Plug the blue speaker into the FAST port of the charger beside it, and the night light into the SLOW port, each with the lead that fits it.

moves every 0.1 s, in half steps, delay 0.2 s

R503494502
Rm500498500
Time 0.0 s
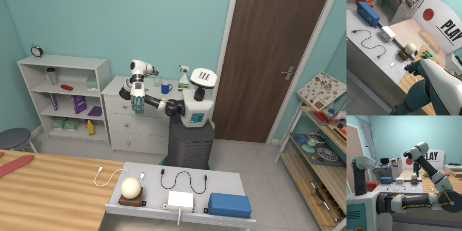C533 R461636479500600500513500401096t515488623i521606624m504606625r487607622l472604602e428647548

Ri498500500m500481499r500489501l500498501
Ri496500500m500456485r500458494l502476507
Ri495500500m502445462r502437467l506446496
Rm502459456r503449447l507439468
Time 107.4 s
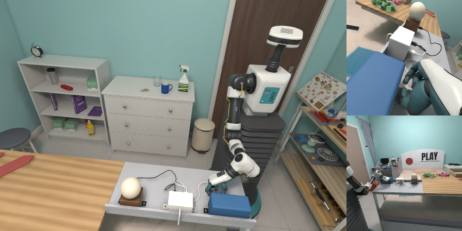C533 R560701384494595469401498512002t516534607i518557609m507545563r490543556l478541551e601679473

R501498503t500494501i499506499m500499505r500500503l500499501
R502502508t501499500m500499506r500498506l501498505
R502504515499500497500t501501499i500501499m500500506r500499504l501499504
R505506519m500500506r500498505l501499506
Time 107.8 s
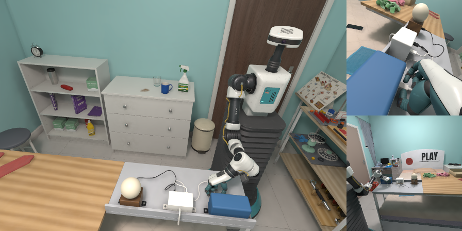C533 R560701384496595469400498507009t516529608i518562609m507544564r490543556l478541551e600679474

R504506516499502497500m500500505r500499504
Rt500501500r500498503l500499504
Rr500500502l500500502
Rr500500502
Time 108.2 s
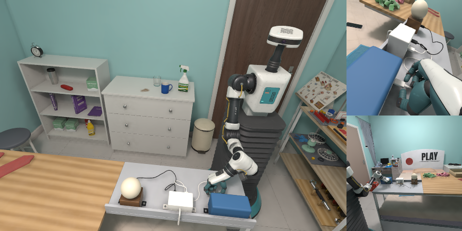C533 R560703387497595468400500507008t517530607i518563608m507544572r490541563l479539557e600680477

Rm499500501
hold
Rm500500501
hold
R501496503
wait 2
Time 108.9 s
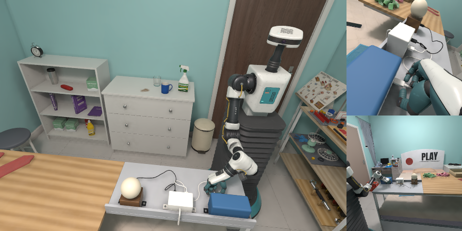C533 R560703387498595468400500508007t517531607i518563608m506544574r490540566l479539559e600680477

hold
R502480508
R504462516
R506454534496500500500
R505456550490500501500
R507456567486500501500
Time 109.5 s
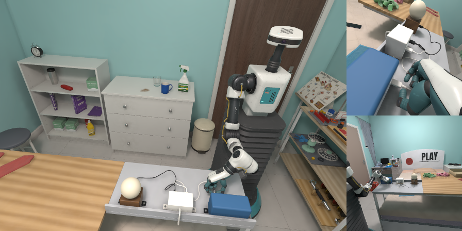C533 R560700389498595468400500508007t517531607i518563608m506544574r490540566l479539559e600680477

R508456572483500501500
R507466562486500501500
R507476544490500501500
R504486521
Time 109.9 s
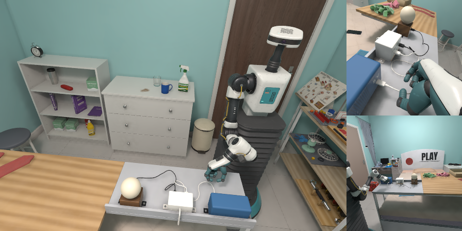C533 R561691400497591459400500508007t517531607i518563608m506544574r490540566l479539559e601684488

R503494507
hold
hold
R502496501
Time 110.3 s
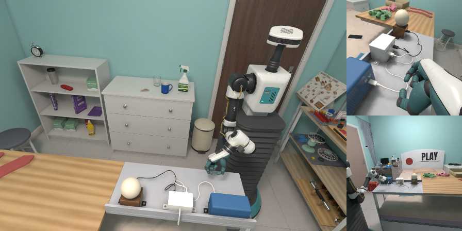C533 R562688406497589455400500508007t517531607i518563608m506544574r490540566l479539559e602685494

hold
hold
hold
hold
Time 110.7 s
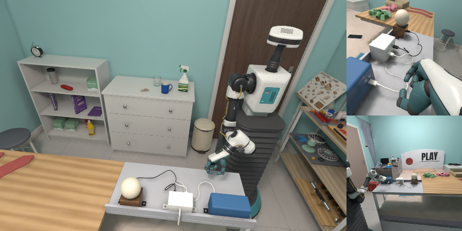C533 R562688406497590456400500508007t517531607i518563608m506544574r490540566l479539559e602685494

hold
hold
hold
hold
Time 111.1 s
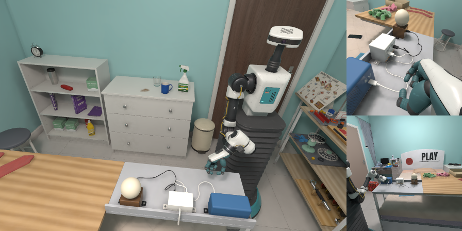C533 R562688406497590456400500508007t517531607i518563608m506544574r490540566l479539559e602685494

done
